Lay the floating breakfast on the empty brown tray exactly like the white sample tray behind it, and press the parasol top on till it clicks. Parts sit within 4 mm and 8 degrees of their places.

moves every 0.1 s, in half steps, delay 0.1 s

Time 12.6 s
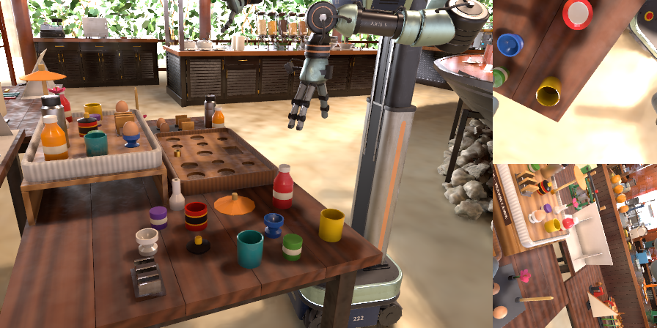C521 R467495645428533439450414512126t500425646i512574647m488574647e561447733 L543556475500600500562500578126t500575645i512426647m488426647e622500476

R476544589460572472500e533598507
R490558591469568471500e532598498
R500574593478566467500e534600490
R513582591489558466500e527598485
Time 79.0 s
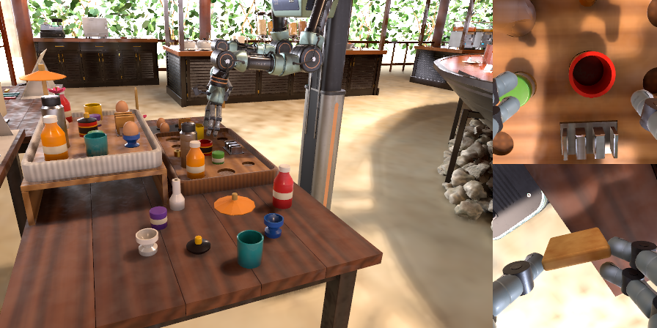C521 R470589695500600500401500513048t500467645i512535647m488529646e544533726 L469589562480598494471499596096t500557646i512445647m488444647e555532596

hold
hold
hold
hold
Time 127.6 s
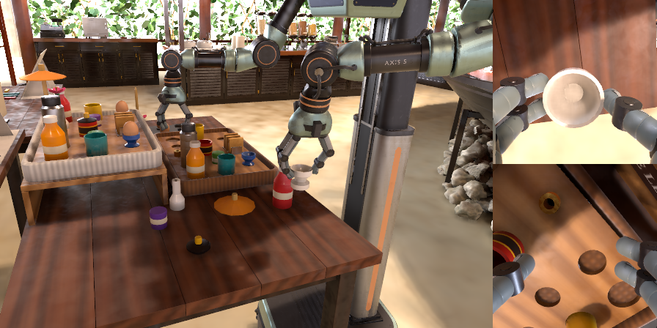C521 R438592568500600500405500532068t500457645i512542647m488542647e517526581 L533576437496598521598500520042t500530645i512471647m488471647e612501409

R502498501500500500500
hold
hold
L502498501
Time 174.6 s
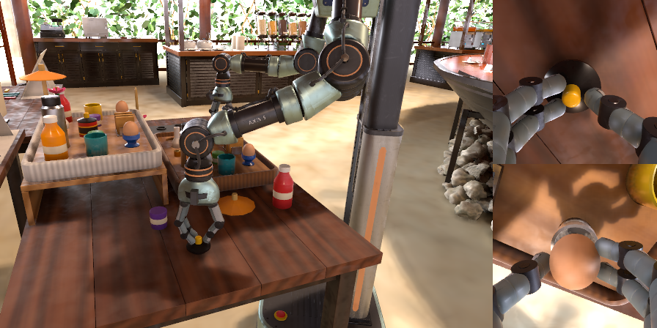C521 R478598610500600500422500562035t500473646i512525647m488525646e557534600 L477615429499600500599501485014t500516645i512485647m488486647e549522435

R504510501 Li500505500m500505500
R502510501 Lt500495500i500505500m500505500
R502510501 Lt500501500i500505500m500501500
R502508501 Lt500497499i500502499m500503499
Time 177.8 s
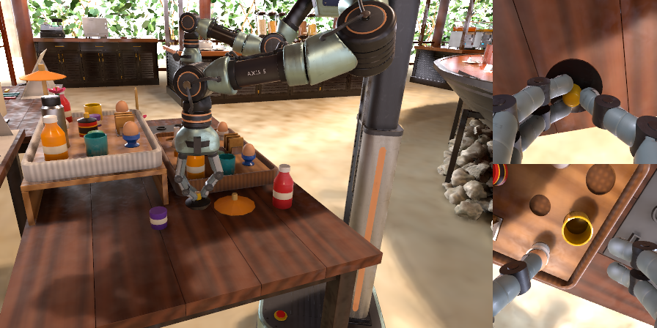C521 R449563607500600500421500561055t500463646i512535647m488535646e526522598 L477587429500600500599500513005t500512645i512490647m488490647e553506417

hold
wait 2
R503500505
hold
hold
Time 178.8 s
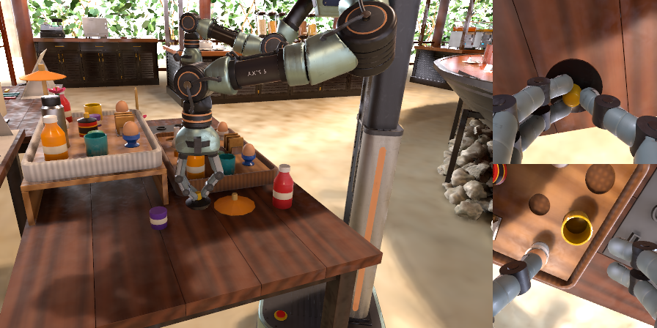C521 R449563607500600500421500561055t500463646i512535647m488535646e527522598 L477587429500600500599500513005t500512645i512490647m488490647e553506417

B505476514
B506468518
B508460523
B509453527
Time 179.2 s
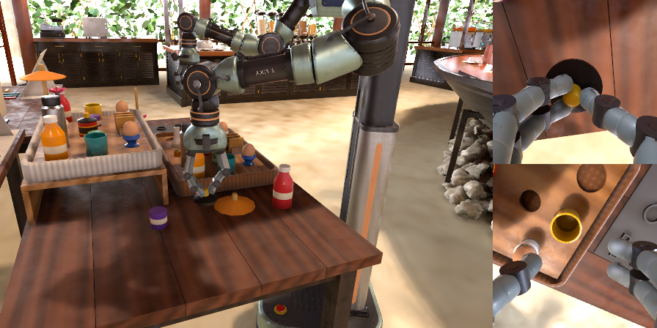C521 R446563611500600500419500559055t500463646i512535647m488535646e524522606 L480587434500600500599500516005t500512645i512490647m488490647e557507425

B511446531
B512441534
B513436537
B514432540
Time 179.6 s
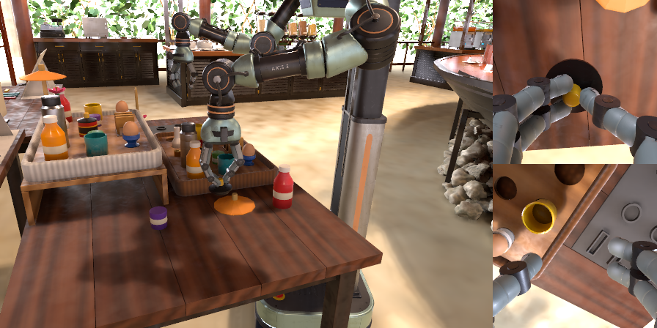C521 R438563623500600500414500550055t500463646i512535647m488535646e516522622 L489587450500600500597500526005t500512645i512490647m488490647e564506445

B515429541
B516427543
B516426543
B517425544
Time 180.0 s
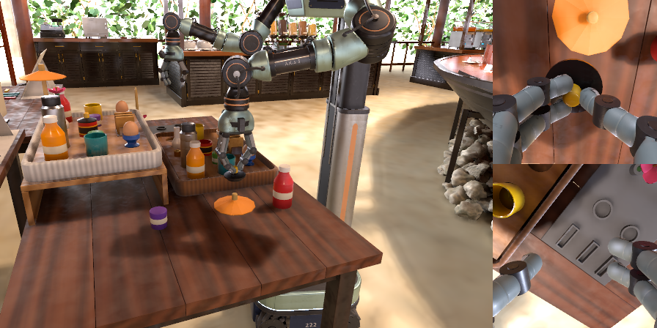C521 R425563635500600500408500540055t500463646i512535647m488535646e504522643 L497587469500600500593500537005t500512645i512490647m488490647e572506473

B516426543
B515430541
B515430541
B514435539
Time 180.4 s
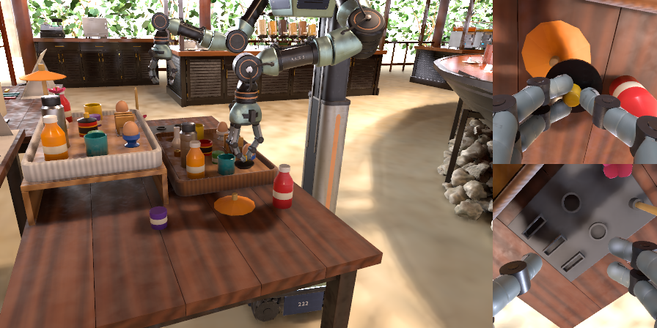C521 R411563646500600500404500529055t500463646i512535647m488535646e489522663 L502587490500600500588500548005t500512645i512490647m488490647e577506503

B513439536
B511446531
B510452527
B508458525
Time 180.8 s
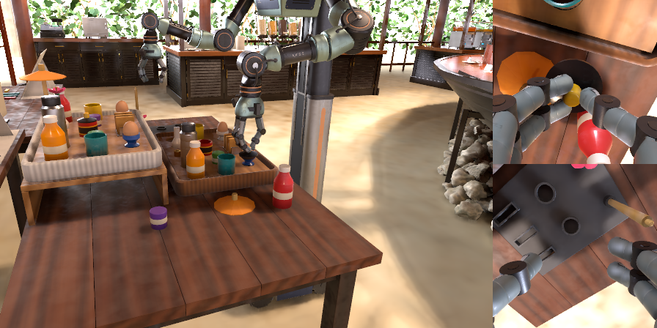C521 R399563654500600500402500519055t500463646i512535647m488535646e474522679 L505587508500600500583500556005t500512645i512490647m488490647e578506529

B506466520
B505473516
B504480511
B502490506
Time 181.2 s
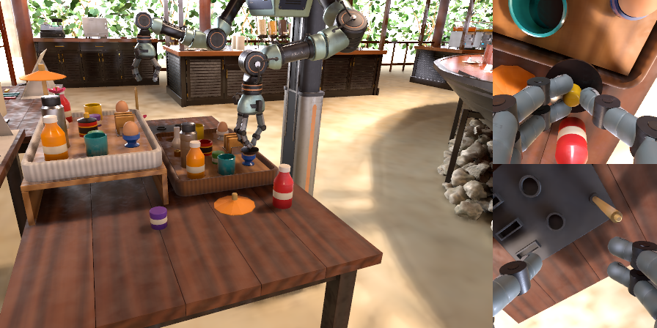C521 R392563658500600500401500514055t500463646i512535647m488535646e464522688 L506587517500600500579500561005t500512645i512490647m488490647e577506544

hold
L502500499
hold
hold
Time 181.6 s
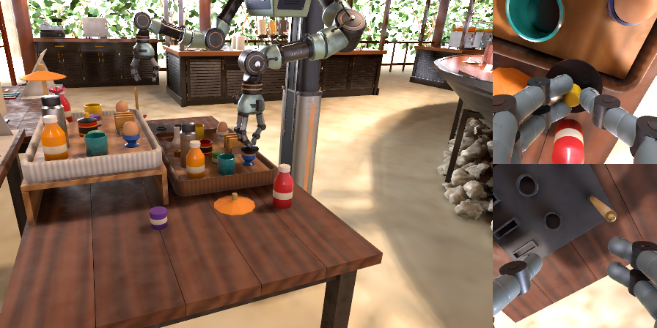C521 R391563658500600500401500513055t500463646i512535647m488535646e462522689 L506587518500600500579500561005t500512645i512490647m488490647e577506546

hold
hold
hold
hold
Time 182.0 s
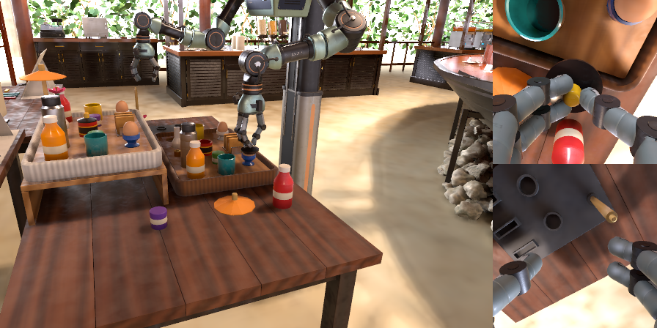C521 R391563658500600500401500513055t500463646i512535647m488535646e462522689 L506587518500600500579500561005t500512645i512490647m488490647e577507546

hold
R491498495t500504500i500496500m500496501 L489492518
R480498490t500512500i500488500m500488501 L474486536
R463500484500502500500t500512500i500488500m500488500 L452484564
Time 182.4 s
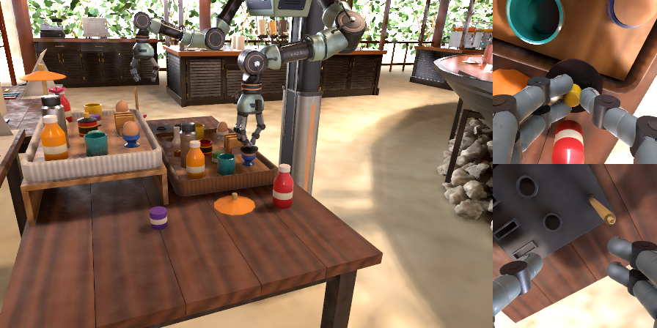C521 R391563657500600500401500513055t500464646i512535647m488535646e462522689 L505587519500600500579500561005t500512645i512490647m488490647e577507547

R456504480i500492500m500492500 L437486578500502500500
R462510481500502500500t500505499i500496499m500496499 L428490590
R476512489t500503500i500497500m500497500 L427494592
R492508498t500503499i500498499m500498499 L430498591
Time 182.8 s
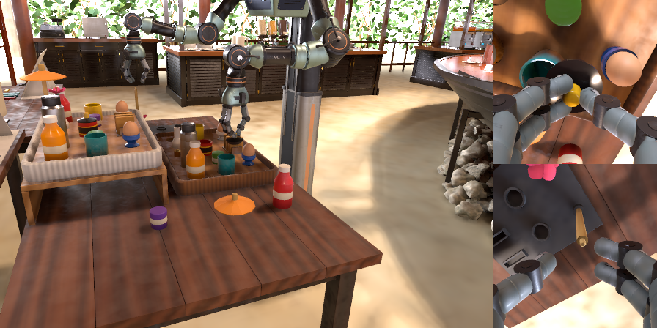C521 R382565653501600500401500514031t500476645i512524646m488524647e455516686 L491584535500600500579500561005t500512645i512490647m488490647e569519558

R499500502t500505499i500496499m500496499 L430500591
Rt500501500i500499500m500499500 L430504591499502502500
Rt500503500i500498500m500497500 L430510589
Rt500499501i500501501m500501501 L434520584
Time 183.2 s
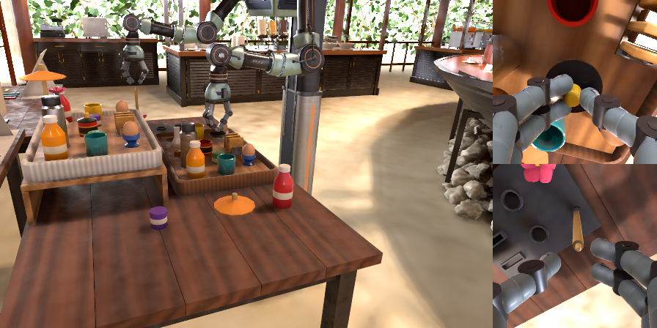C521 R382565653500600500401500514025t500479645i512521646m488521646e454515685 L477585553499600500580501560005t500512645i512490647m488490647e553532579

Rt500504499i500498499m500498499 L440528575
Rt500499500i500500501m500500501 L459534553
Ri500499500 L482534526500502500500
Rm500500501 L498522508
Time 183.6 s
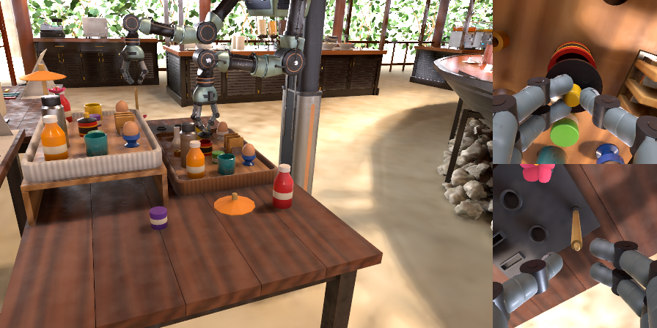C521 R381566653500600500401500514022t500481645i512520646m488520646e454515685 L466590566500600500580500560005t500512645i512490647m488490647e540535597

L501508502
hold
hold
R500520500
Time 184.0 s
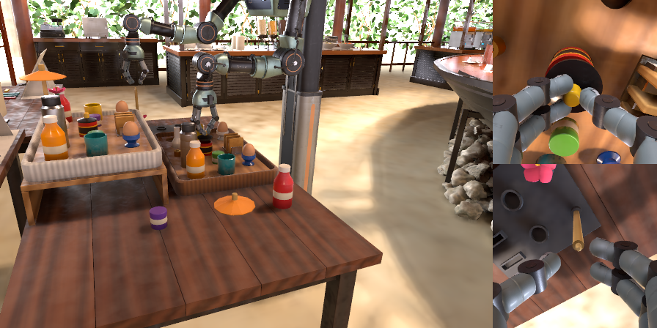C521 R382565653500600500401500514024t500479645i512520646m488520647e454516685 L466594567500600500580500559005t500512645i512490647m488490647e539535598

R501544498499502502500
R502574499
R502590501
R504582501
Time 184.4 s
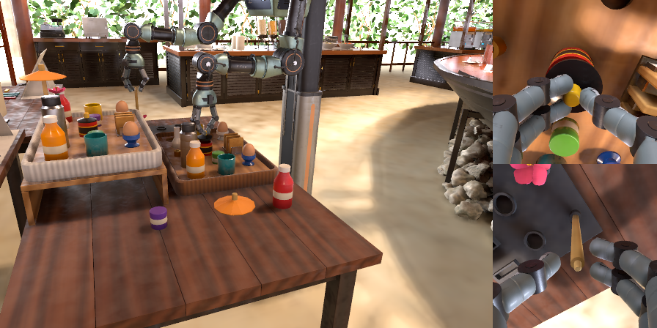C521 R381576652500600500401500515024t500479645i512520646m488520647e454516685 L465593567500600500580500559005t500512645i512490647m488490647e539535598

R502558501
R502526501 L502498501
R501506502
hold
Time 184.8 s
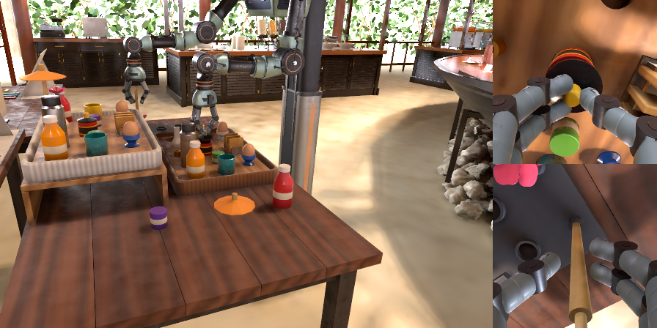C521 R381587652500600500401500515024t500479645i512520646m488520647e453515685 L465593567500600500580500559005t500512645i512490647m488490647e539535598

hold
Lt500495499i500505498m500505498
R502498501
Rt500504500i500496500m500494499 L500500500499500502500
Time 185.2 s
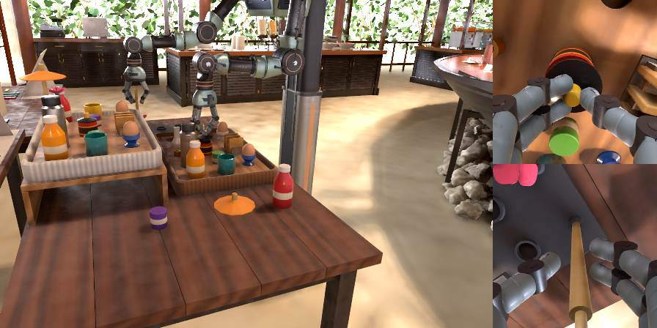C521 R381587652499600500401499515024t500479645i512520646m488520647e453515685 L466593567500600500580500559005t500512646i512490646m488490647e540535598

L501504498498498506500
Ri500496500 L502506499496498505500
Rt500504500i500496500m500495500 L502506501
Rt500504500i500496500m500496500 L501506502
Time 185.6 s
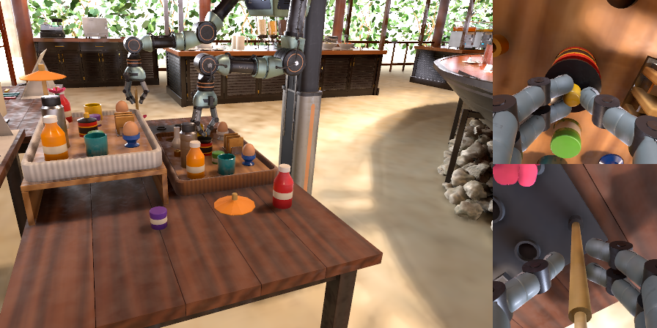C521 R381587652499600500401499515016t500483645i512517646m488515646e453515685 L465595566497600499580503560005t500512646i512491646m488490647e541535598

Ri500496500m500496500 L502508501
Rt500504500i500495500m500495500 L502508501
Rt500504500i500495500 L502508501
Ri500495500m500496500
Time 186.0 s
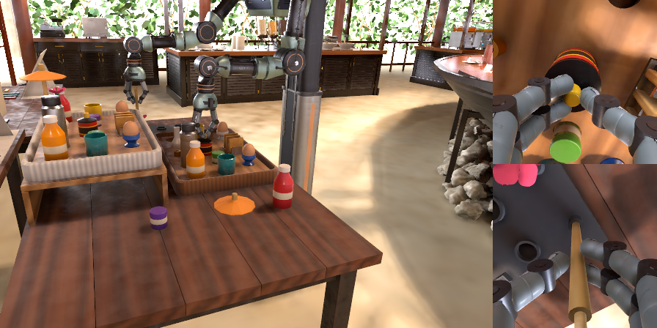C521 R381587652499600500401499515007t500487645i512512646m488510646e453515685 L465596566497600498580503560005t500512646i512491646m488490647e541535598

Rt500504500i500495500m500495500
Rt500499500i500499500m500499500
Rt500503499i500498499m500499499 L502500501
hold
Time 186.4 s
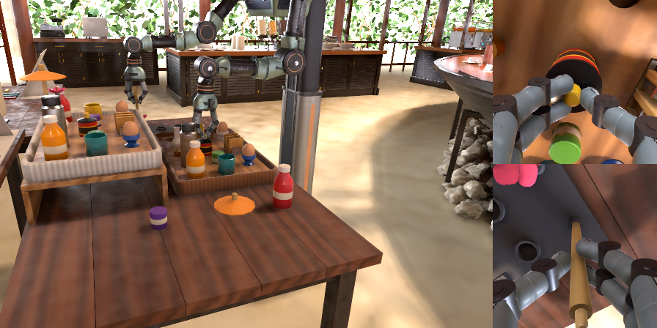C521 R381587652499600500401499515002t500489646i512509647m488507647e453515685 L465597567497600498580503560005t500512646i512491646m488490647e541535598

Rt500505499i500497499m500498499
Rt500504499
R502496499t500503499
hold
hold
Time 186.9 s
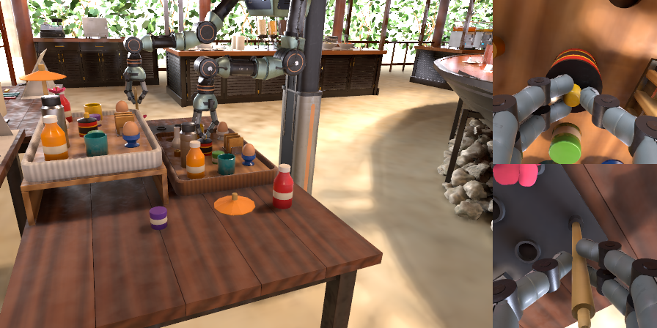C521 R381587652499600500401499515001t500490645i512509647m488508646e453515685 L465597566497600498580503560005t500512646i512491646m488490647e541535598

hold
R504480501 Lt500497499i500502499m500503499
R503458503 Lt500499500i500501500m500501500
R505432505498502501500 Lt500502500i500498500m500498500
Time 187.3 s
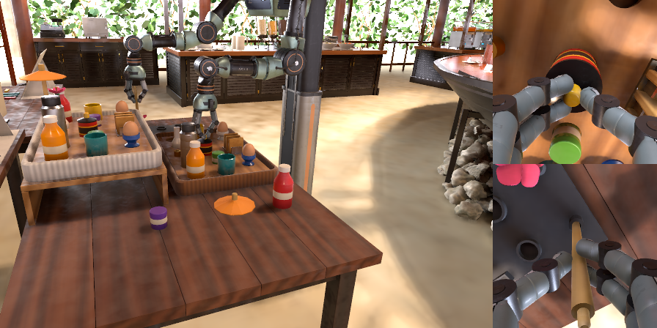C521 R381584652499600500401499515001t500490645i512509647m488508646e454515685 L465597566497600498580503560005t500512646i512490646m488490647e541535598

R511416511497504503500 Lt500503500i500497500m500497500
R522408525496510507500 Lt500504500i500496500m500496500
R532408536493516511500 L502496501t500508500i500491500m500491500
R539416546492520514500 L501478502t500514500i500484500m500484500
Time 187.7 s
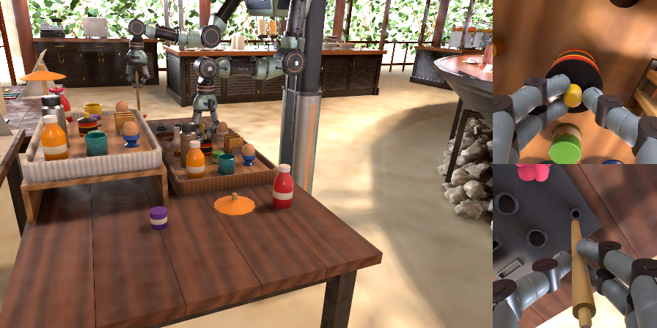C521 R383570654496600498402497518001t500490645i512509647m488507646e458519688 L465597566497600499580503560011t500515646i512488647m488487647e541535598

R543424549491522516500 L501458502501498502500t500521499i500478500m500478499
R539444546492522514500 L502448501505488504500t500523499i500475500m500476499
R531466538493518511500 L502450499507478504500i500482500m500483500
R522492525496512507500 L501460498511470507500
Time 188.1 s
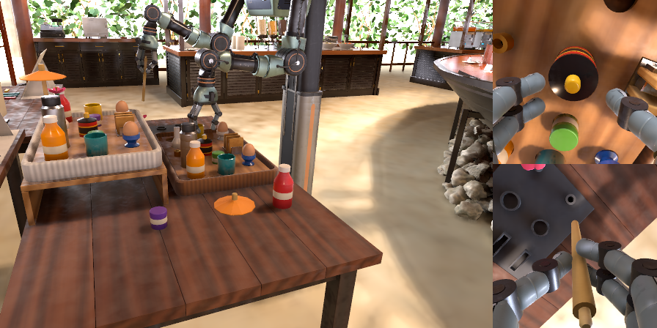C521 R391554664483598493407487535001t500490645i512509647m488507646e468527696 L466589567496600500576503564058t500538646i512464647m488463646e542535597

R511510511 L502474501510468509500m500496500
R505514504 L502484499510466509500
R502504501 L502486499509466511500
L502490501509466511500
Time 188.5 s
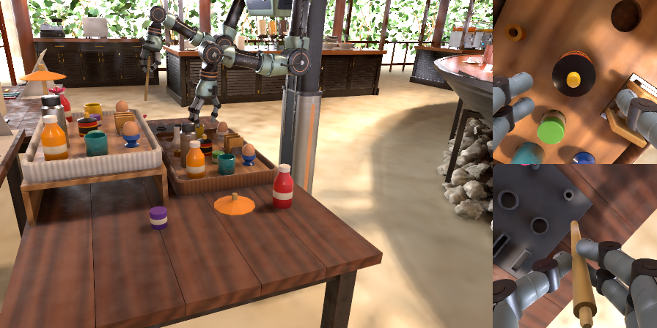C521 R393555666481598492409485538001t500490645i512509647m488507646e472529700 L465584566489599505560502580070t500544645i512457647m488457647e545535594

L504492501508466510500
L504494501507464512500
L504496501507466512500
L504498501506472510500
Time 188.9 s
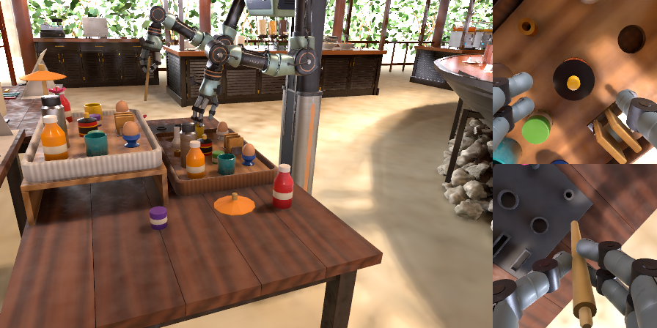C521 R393555666481598492409485538001t500490645i512509647m488507646e472529700 L465583566479598507538502593070t500544645i512457647m488457647e550534591

L502498501504476509500
L502498501502478509500
L504498501502480507500
L503498503502482507500
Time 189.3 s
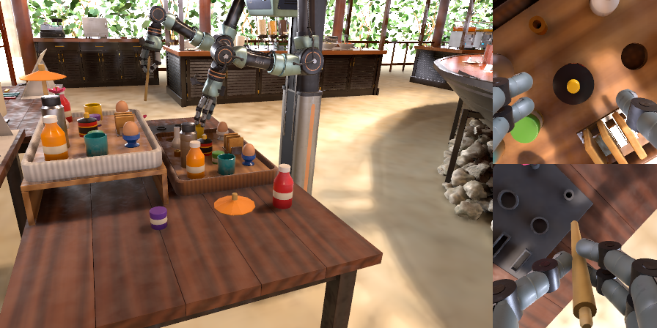C521 R393555666481598492409485538001t500490645i512509647m488507646e472529700 L465583566472596505521501598070t500544645i512457647m488457647e555534591

L501500502502486507500
L502500501501492504500
hold
L502498501
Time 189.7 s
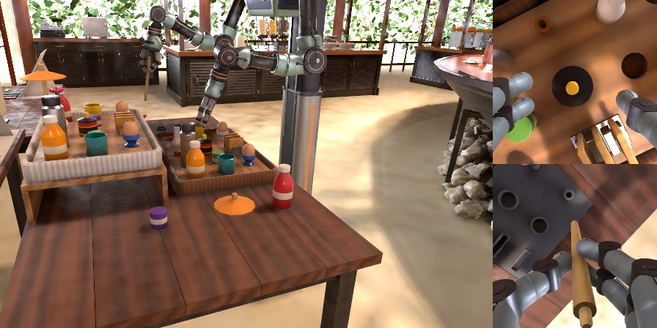C521 R393555666481598492409485538001t500490645i512509647m488507646e472529700 L465583566469595504513500599070t500544645i512457647m488457647e558534592

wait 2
Ri500496498m500499500
B499502503
B497509513
B493519529
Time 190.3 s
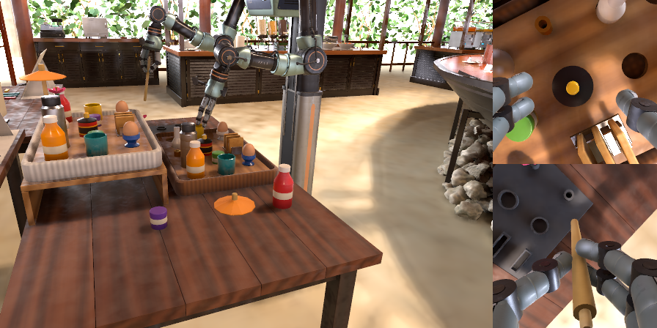C521 R393555666481598492409485538001t500490645i512509647m488508647e472529699 L466583566469595504513500599070t500544645i512457647m488457647e559534592

Ri500497499m500497499 B488528544
R511494491501500502500 B484536556
B480543567
B479548574
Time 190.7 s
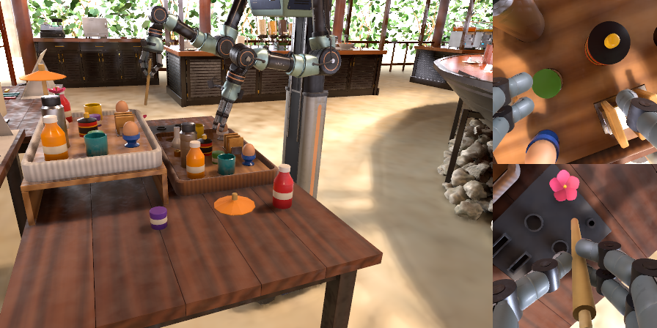C521 R401556643482598490405486528001t500490645i512509647m488507647e476529684 L484583552469595500502501600070t500544645i512457647m488457647e574534587

B478549577
B478548576
B478547575
B481541566
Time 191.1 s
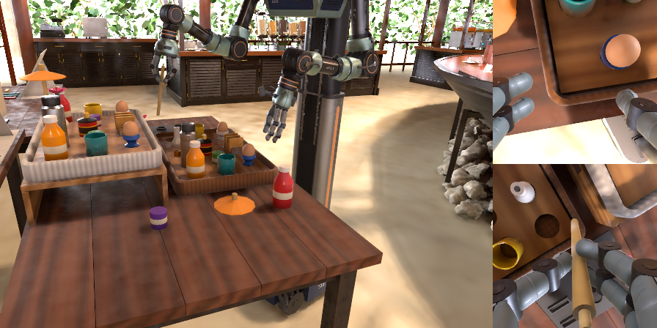C521 R425555599484598487401485507001t500490645i512509647m488507647e489529656 L526583527469595494481500598070t500544645i512457647m488457647e606534582

B484535556
B488528545
B492519529
B497509514
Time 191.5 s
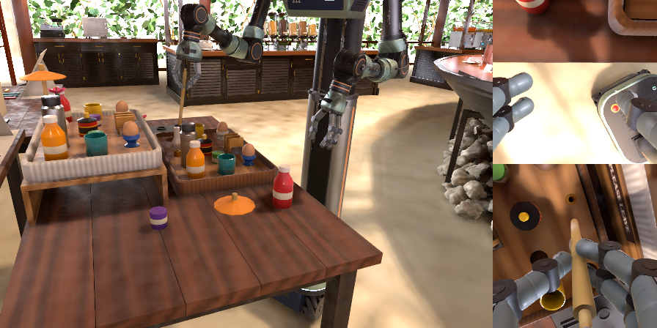C521 R450555570486598484402484490001t500490645i512509647m488507647e503529637 L561583516470595489465500594070t500544645i512457647m488457647e630534583

hold
hold
hold
R504496501
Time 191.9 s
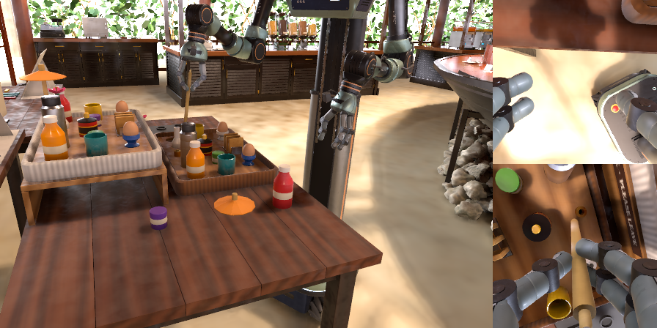C521 R453556566487598484402485488001t500490645i512509647m488507647e505529634 L565583515471595488463500593070t500544645i512457647m488457647e633534583

hold
hold
hold
hold
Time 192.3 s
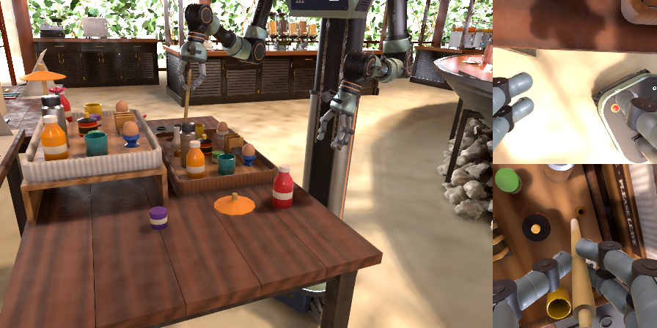C521 R453555566487598484402485488001t500490645i512509647m488507647e505529634 L565583515471595488463500593070t500544645i512457647m488457647e633534583

hold
hold
R493504494503500497500 L486494490
R482512483508502494500 L468490475
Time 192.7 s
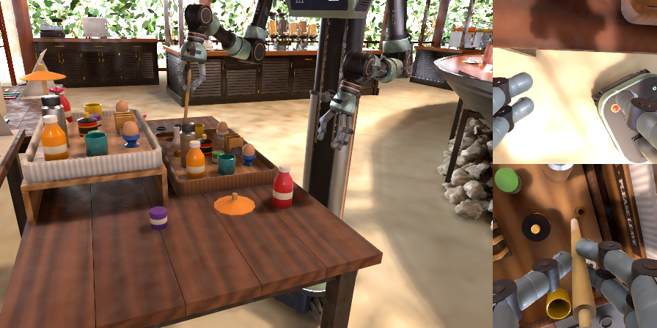C521 R453555566487598484402485488001t500490645i512509647m488507647e505529634 L565583515471595488463500593070t500544645i512457647m488457647e633534583

R465526470515502490500 L440492453
R455542461518502486500 L422498437
R456556463518502486500 L410500428
R466562472514502487500 L410502428
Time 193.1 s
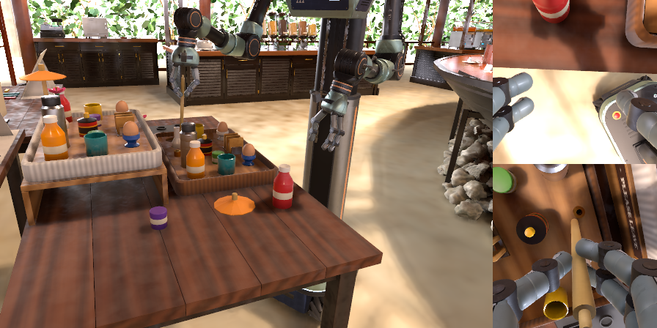C521 R447561561494600493401493488001t500490645i512509647m488507647e498524626 L555582507471595488463500593070t500544645i512457647m488457647e621534576

R483554487 L415506431500502500500
R497538497502500499500 L418508436
R503520503 L435510449
L456510465
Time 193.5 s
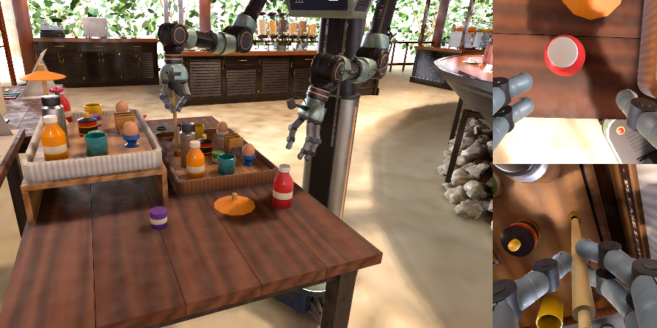C521 R442572557500600500401500489001t500490645i512509647m488507647e492518619 L536584492471595489464500593070t500544645i512457647m488457647e602530561

L478508482
hold
hold
hold
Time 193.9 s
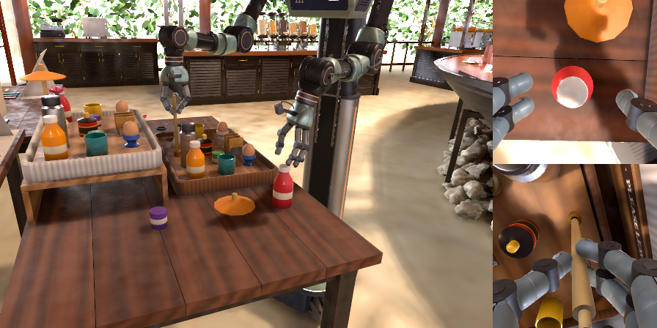C521 R442573557499600500401499488001t500490645i512509647m488507647e493518619 L530586487471595489464500593070t500544645i512457647m488457647e596526556

hold
hold
hold
L504500499
hold
